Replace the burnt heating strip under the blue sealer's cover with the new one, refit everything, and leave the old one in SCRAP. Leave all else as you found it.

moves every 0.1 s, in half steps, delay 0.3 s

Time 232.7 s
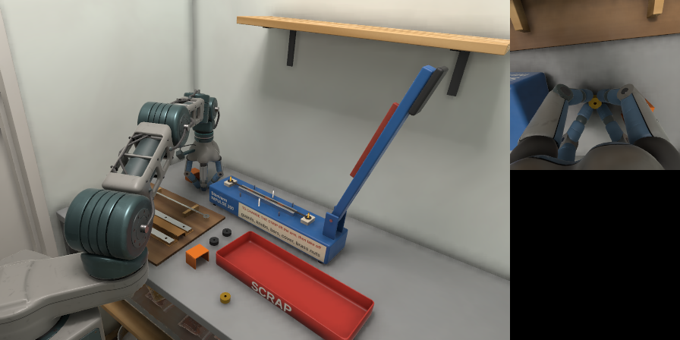C526 R470643511500600500491500600017t500482657i518500657m500518657r482500657e457568441

Rr496500500
hold
hold
hold
hold
R500496500
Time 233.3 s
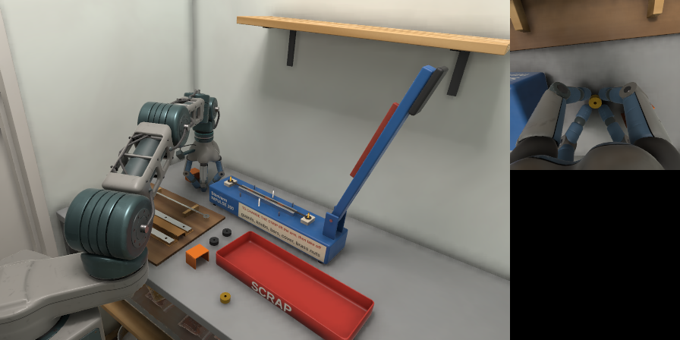C526 R470643511500600500491500600026t500477657i523500657m500523657r477500657e457568441

R500480500e501500497
R502460499500502500500t500499500i501500500m500501500r498500500
R509444492499508498500m500502500
R517440486499514498500t500498500i502500500
R524446477498518497500
R529456474496522498500
R522470478496518498500
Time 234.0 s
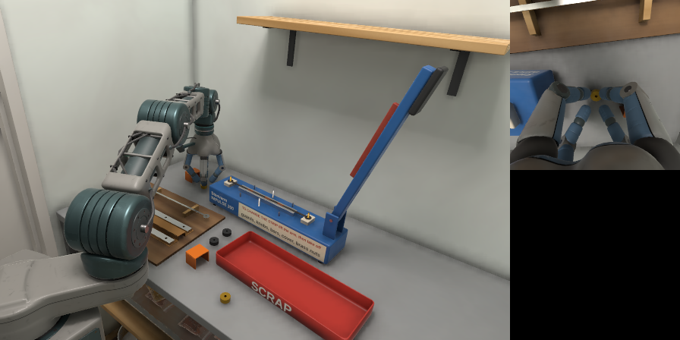C526 R471634510500600500495500600029t500476657i524500657m500524657r476500657e457564439

R517480486499514498500
R507490492t500500501m500500501
R502498496499502498500
hold
hold
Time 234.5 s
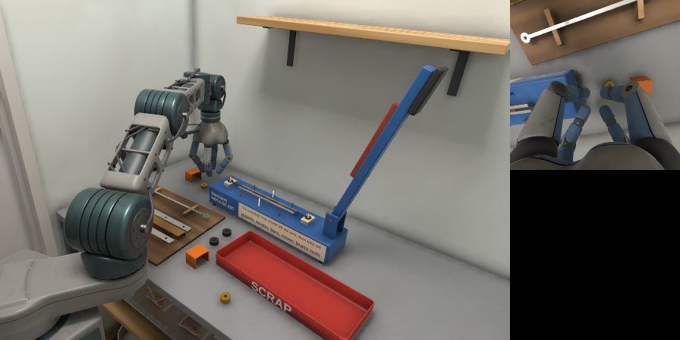C526 R477625505502600498511502599031t500475657i525500657m500525657r475500657e458559437

Ri501500501m500501500r499500501
Rt500490503i515500505m500510503r485500505
Rt500468506i549500505m500532506r451500506
Rt500448503i577500493m500554503r423500493
Rt500446496i578500479m500556496r422500479
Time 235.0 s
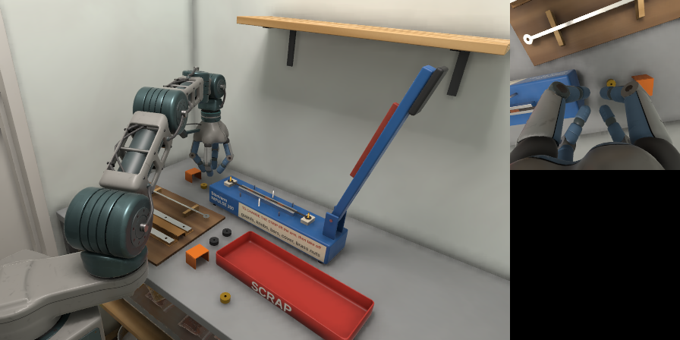C526 R477625505503600498511502599032t500474658i526500658m500525658r474500658e457559437

Rt500464493i553500477m500540493r453500481
Rt500483495
Ri510500492r487500490
Ri505500495r490500492
Rt500506500m500494500
